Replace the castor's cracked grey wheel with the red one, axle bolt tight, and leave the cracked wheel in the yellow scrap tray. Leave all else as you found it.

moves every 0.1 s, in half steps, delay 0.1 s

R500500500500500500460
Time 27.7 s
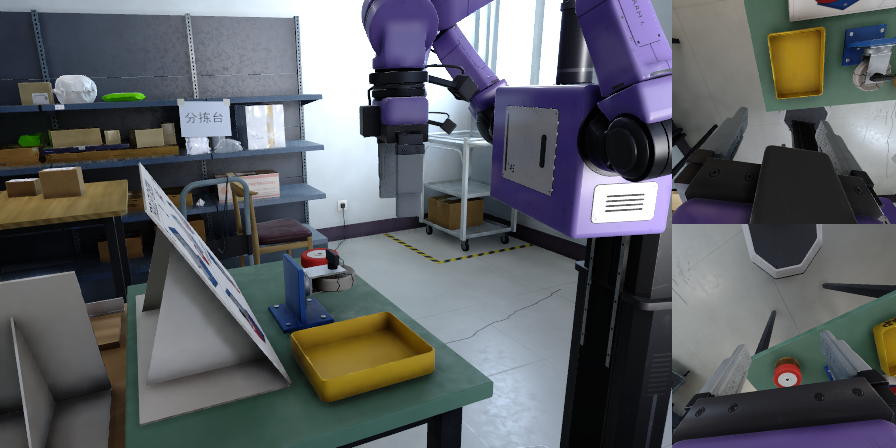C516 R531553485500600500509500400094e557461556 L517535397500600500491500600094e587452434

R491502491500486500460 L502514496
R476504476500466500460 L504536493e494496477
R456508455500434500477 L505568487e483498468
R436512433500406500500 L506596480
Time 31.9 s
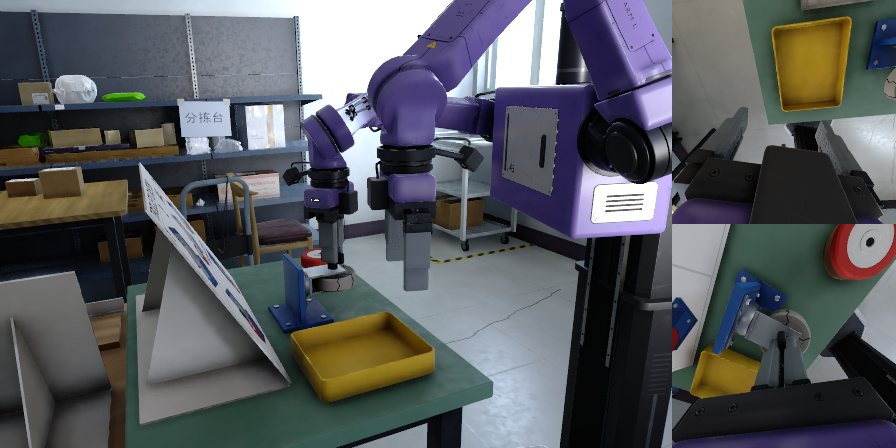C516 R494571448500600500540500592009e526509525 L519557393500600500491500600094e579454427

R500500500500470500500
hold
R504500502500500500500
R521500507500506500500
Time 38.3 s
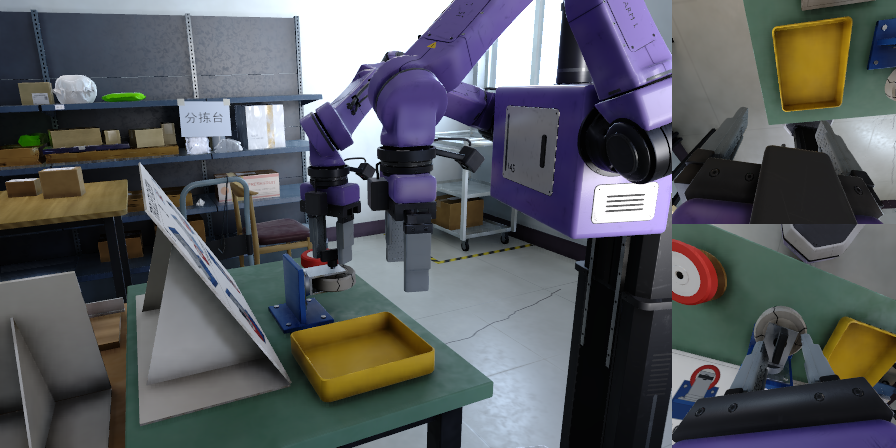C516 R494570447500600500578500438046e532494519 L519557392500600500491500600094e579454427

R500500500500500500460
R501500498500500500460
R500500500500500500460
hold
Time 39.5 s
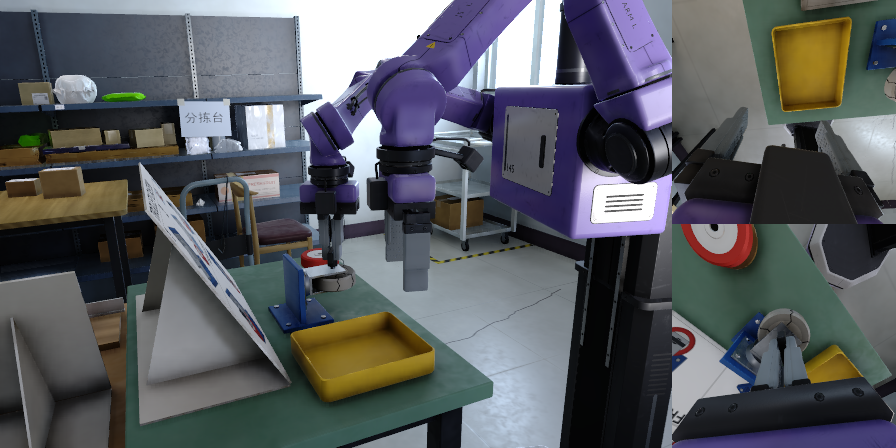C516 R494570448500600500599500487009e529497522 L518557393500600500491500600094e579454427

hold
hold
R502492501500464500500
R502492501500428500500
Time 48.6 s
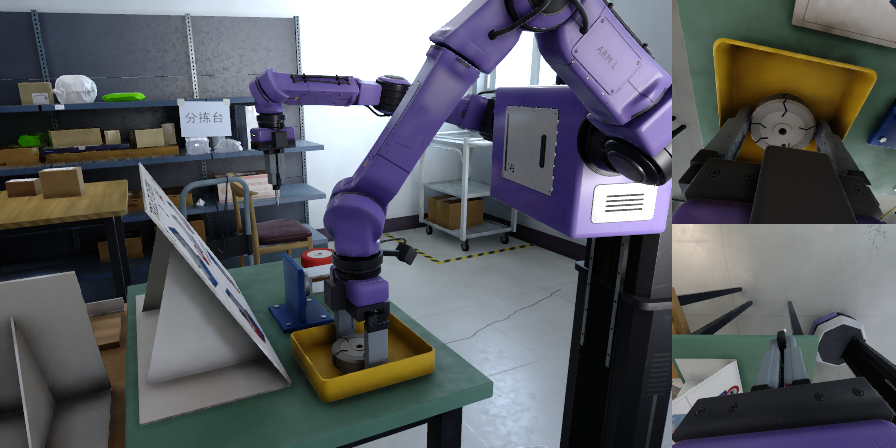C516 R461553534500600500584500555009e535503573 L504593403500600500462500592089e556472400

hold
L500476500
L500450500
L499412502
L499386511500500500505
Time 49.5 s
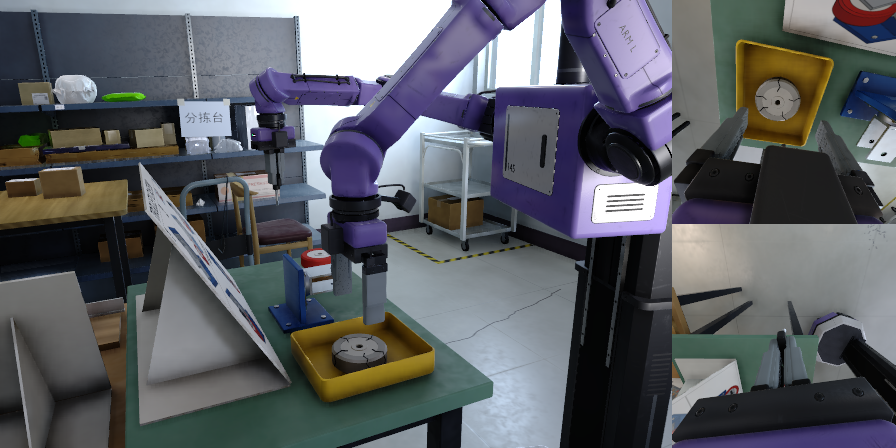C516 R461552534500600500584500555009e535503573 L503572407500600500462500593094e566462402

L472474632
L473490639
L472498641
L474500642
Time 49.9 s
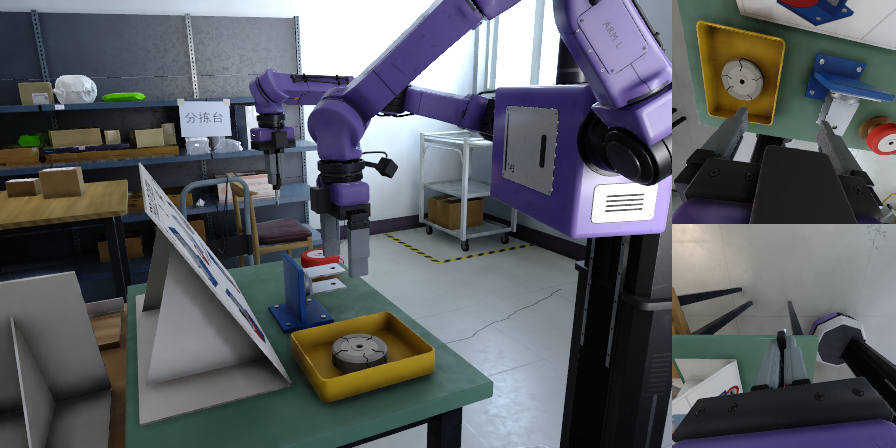C516 R461553535500600500584500555009e535503573 L499565427500600499462501593094e566461413

L472500641e471530568
L472500641
L472500641e468542558
L473500639502502501500e461548545
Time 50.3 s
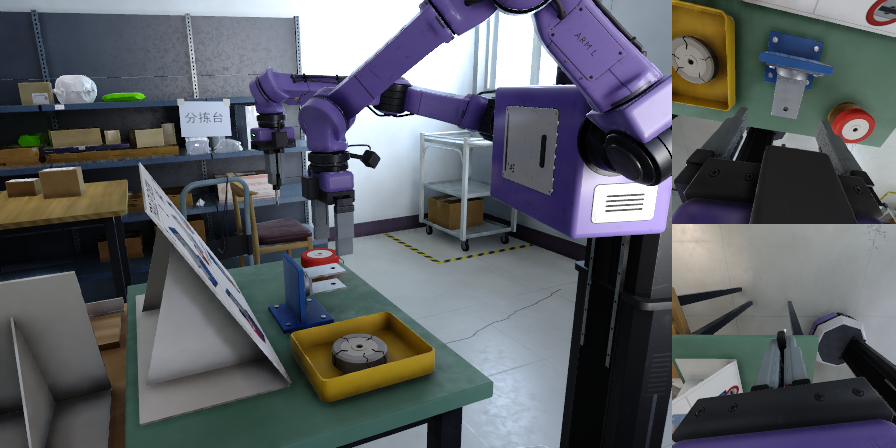C516 R461553535500600500584500555009e535503573 L494564450501600499462501593094e561465426

L474502637e455558531
L474504633e449568525
L475522618e448578527
L480540600e452582527
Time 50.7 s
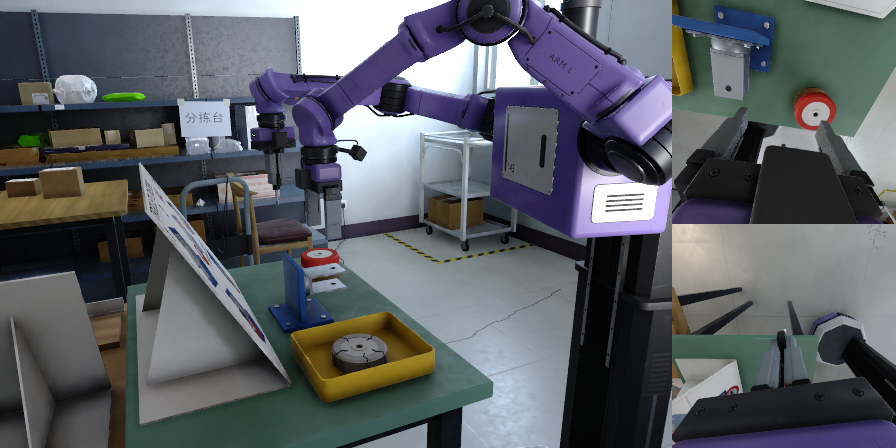C516 R461553535500600500584500555009e535503573 L490565473501600500463501593094e554475432

L485556567e459574517
L491560538e469558507
L495544513e481534497
hold
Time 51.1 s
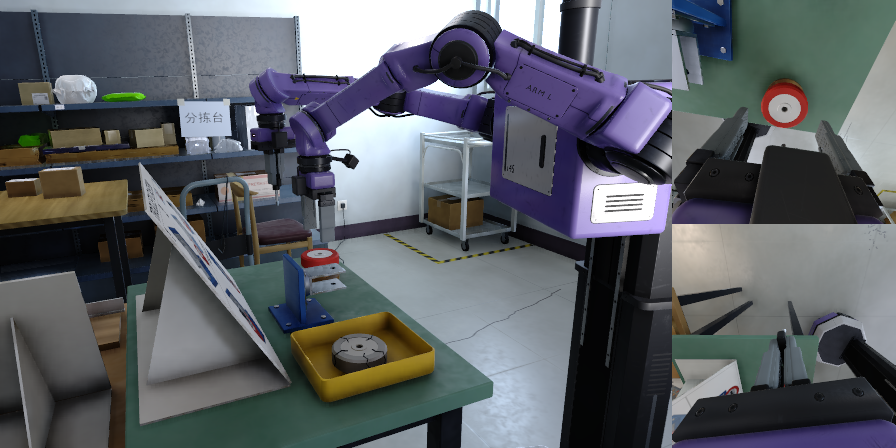C516 R461553535500600500584500555009e535503573 L487572487501600499463501593094e547487436

hold
hold
hold
L501516498e493510492
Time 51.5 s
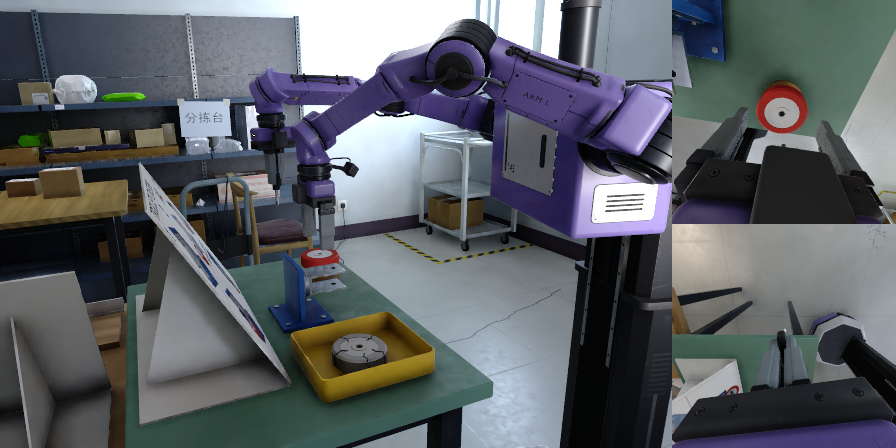C516 R461553534500600500584500555009e535503573 L487575487500600500463500593094e545489436

L502530496e489518487
L505546496e486526488
L504550497e487526495
L503550499e489526499
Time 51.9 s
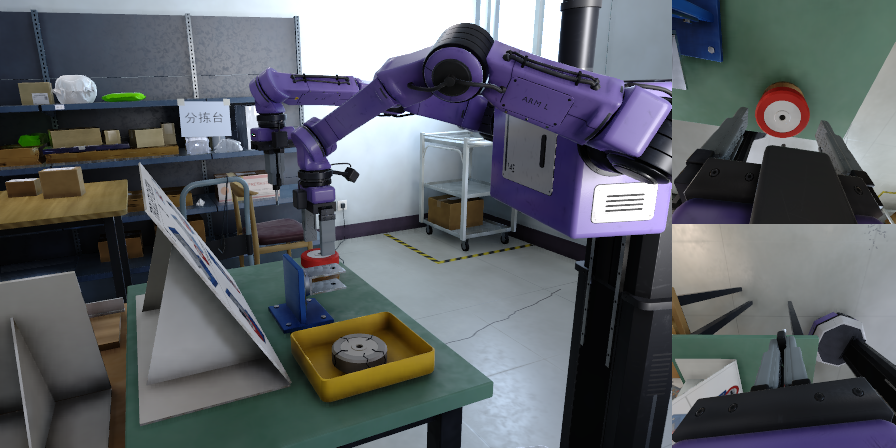C516 R461553535500600500584500555009e535503573 L487579487500600500463500593094e544491434

L502542501e490524497
L503528499
hold
L501504498
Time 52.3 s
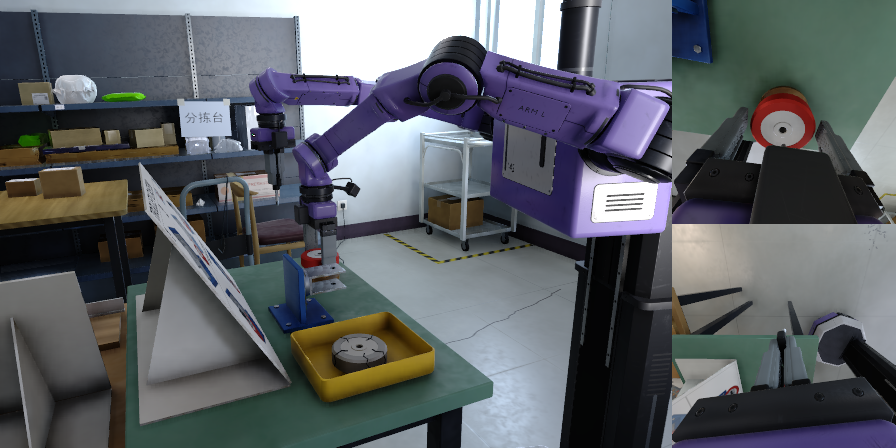C516 R461553535500600500584500555009e535503573 L487586487500600500463500593094e542496434

L500500500500500500473
hold
hold
hold
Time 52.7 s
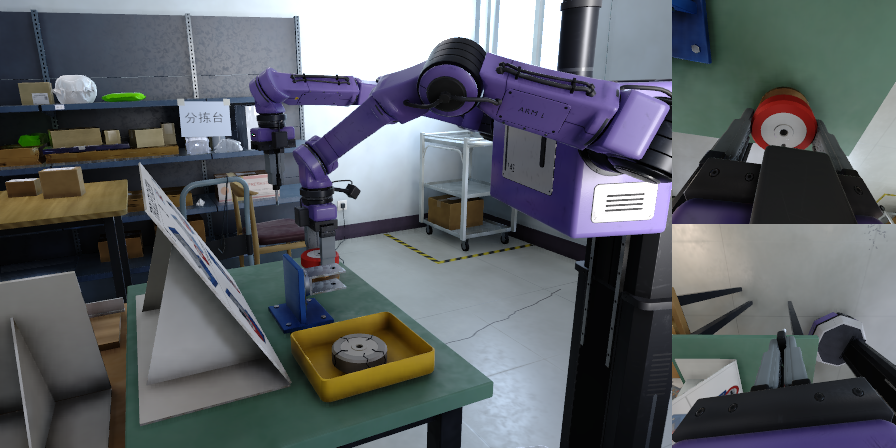C516 R461553535500600500584500555009e535503573 L487587487500600500463500593079e542496434

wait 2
L501482498
L505466496
L517460484
L534468470
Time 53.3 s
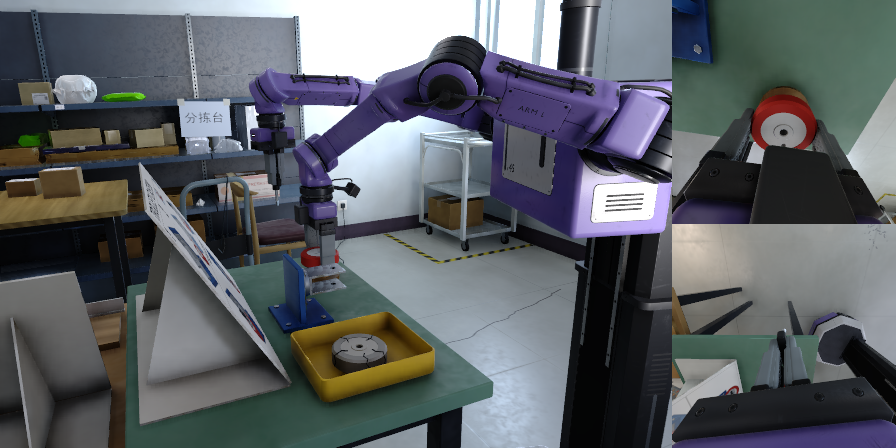C516 R461553535500600500584500555009e535503573 L487585487500600500463500593079e542495434

L554482449
L570492430
L577498414e529432427
L576500402e532438422
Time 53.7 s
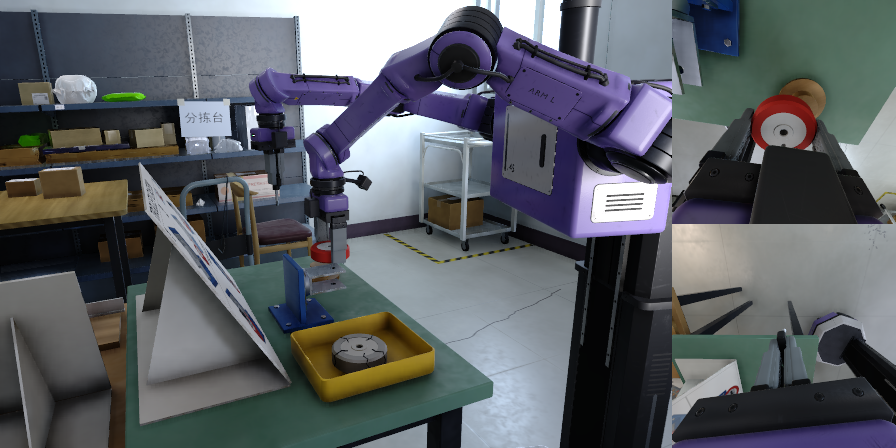C516 R461553535500600500584500555009e535503573 L495581480500600500463500593079e546485427

L563502395e531450419
L552502396e531458424
L538502409e527470435
L529500427e522478448
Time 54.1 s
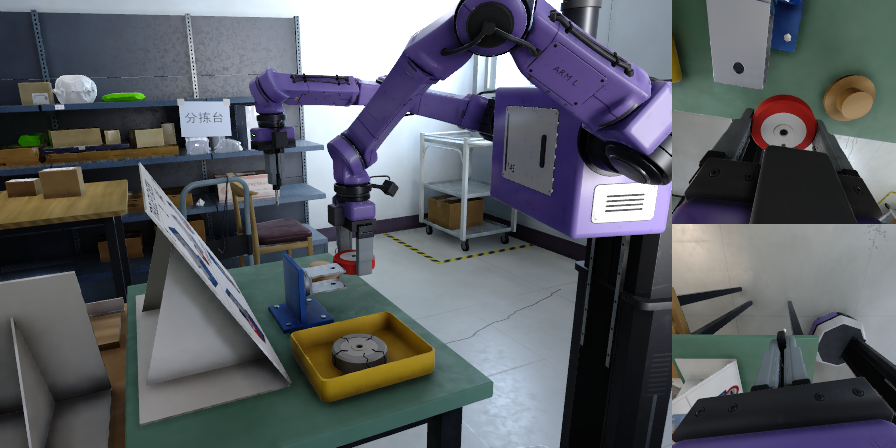C516 R461553534500600500584500555009e535503573 L506581464500600501463499593079e551475414

L518500453
hold
hold
hold
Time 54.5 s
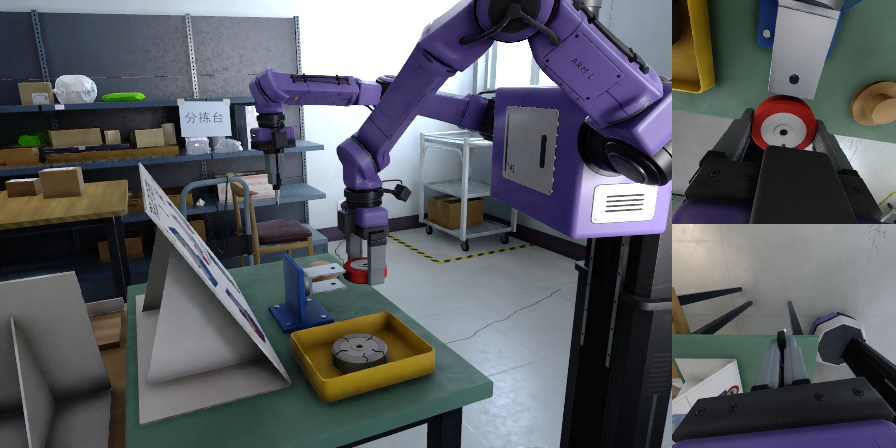C516 R461552534500600500584500555009e535503573 L509582454500600500463500593079e554472407

hold
hold
L496498498
L491498495499498502500
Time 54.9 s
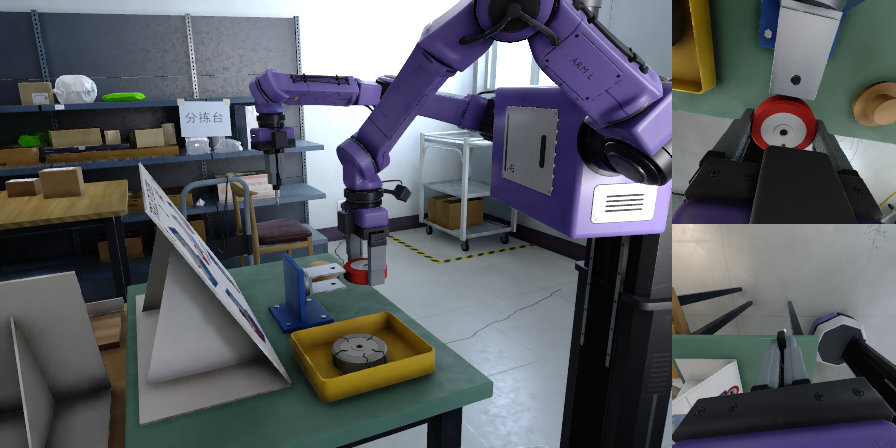C516 R461553535500600500584500555009e535503573 L509582454500600500463500593079e554472407

L486498493
L486500493
hold
hold
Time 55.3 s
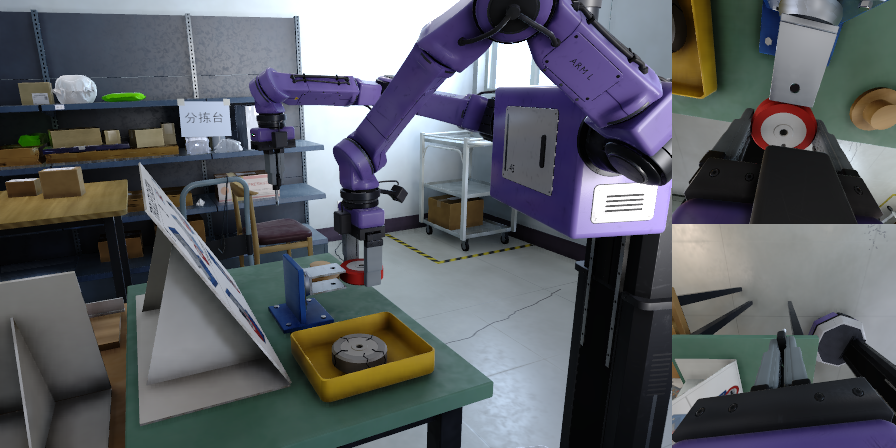C516 R461553535500600500584500555009e535503573 L507582453500600500462500593079e553473407

hold
hold
L483498493
L466498487
L450498479
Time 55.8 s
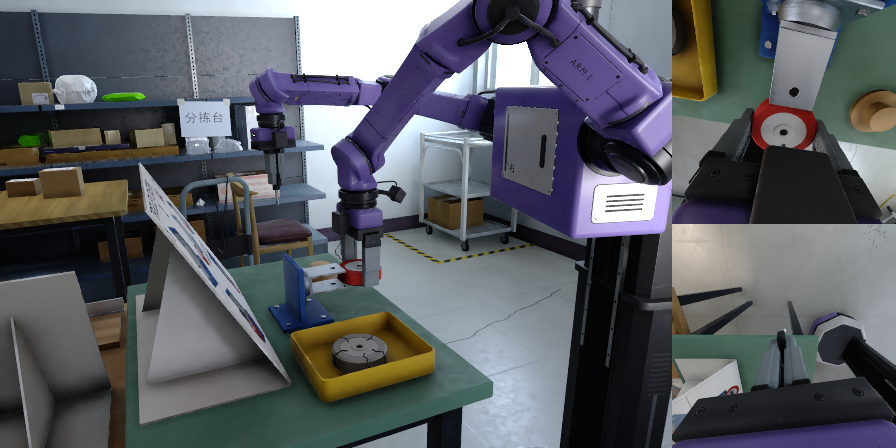C516 R461552535500600500584500555009e535503573 L506582452500600500462500592079e553473407

L443500475
L447500477502500501500
L457500482
L474498489
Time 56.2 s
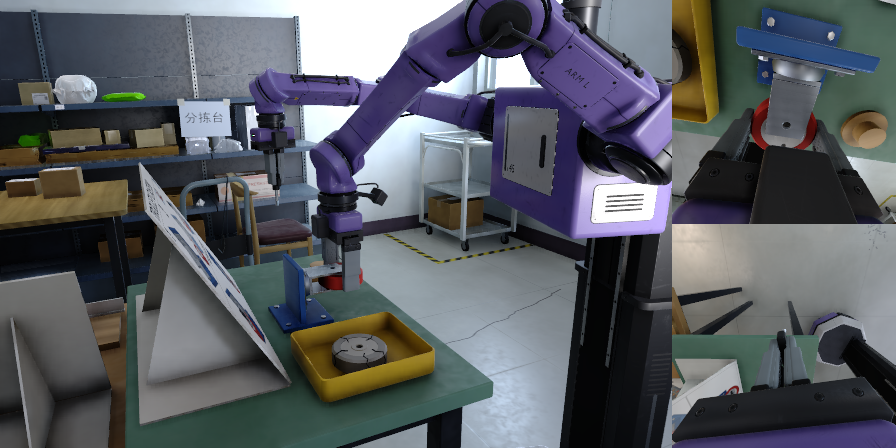C516 R461553534500600500584500555009e535503573 L497582449500600500462500592079e550477406

Le495510493
hold
hold
hold
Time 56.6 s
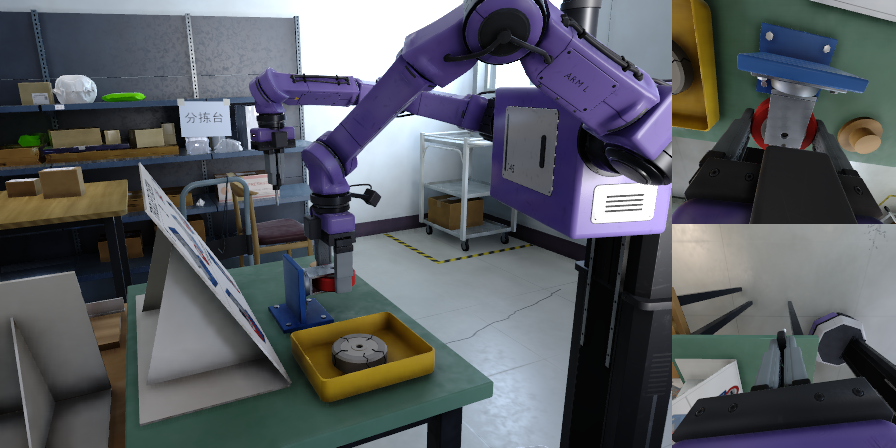C516 R461553535500600500584500555009e535503573 L495582448500600500462500593079e549479405

L501500503
L501502503500500500515
hold
hold
hold
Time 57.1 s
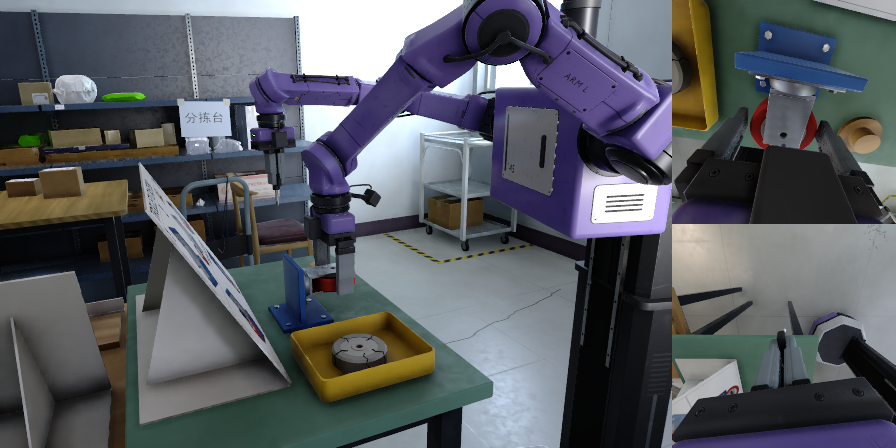C516 R461553534500600500584500555009e535503573 L495582448500600500462500593094e549479405

L500500500
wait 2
R508500480 L502480501
R519500456 L502458501
R532500422 L502428496
R541500400 L506414488
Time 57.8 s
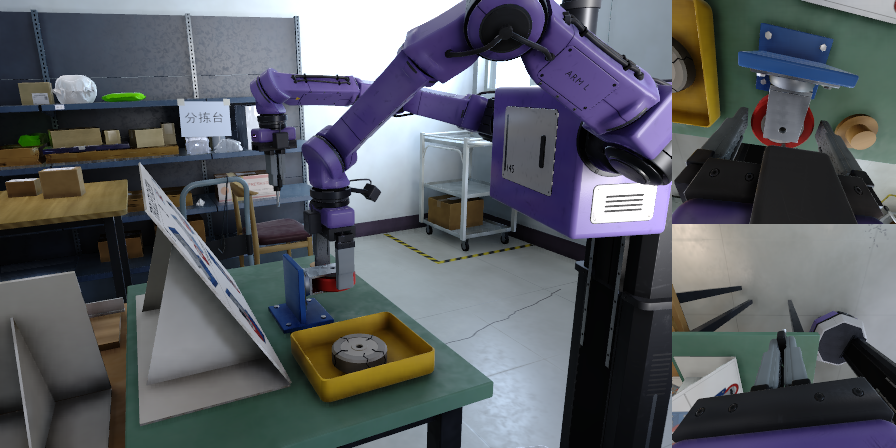C516 R462553531500600500584500555009e535503573 L495578448500600500462500593094e550478405

R546502382e489490469 L516416470
R549502375 L526432450e544464451
R549502372 L537454425e550470434
R551502371 L546472407e556476423
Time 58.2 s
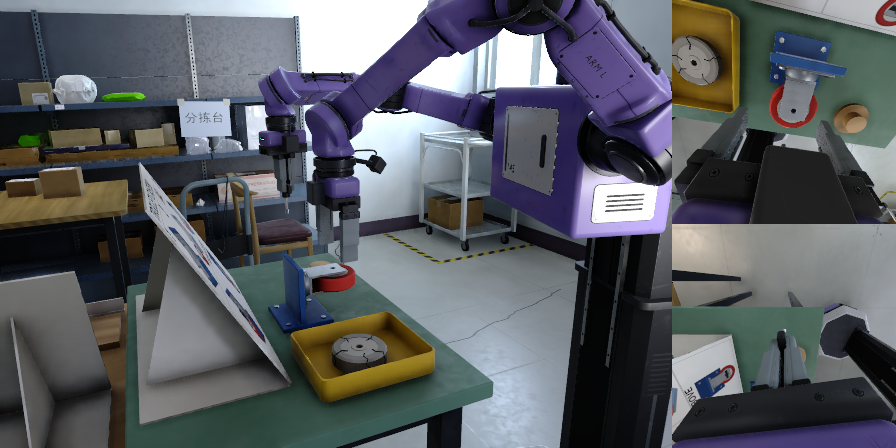C516 R470553512500600500584500555009e533501568 L497565443499600500462499593094e556471400

R550502370 L554482393e565480419
R551502371 L556484387e571486415
R550502373 L558484384e576492415
R550502373 L558484384e582498416
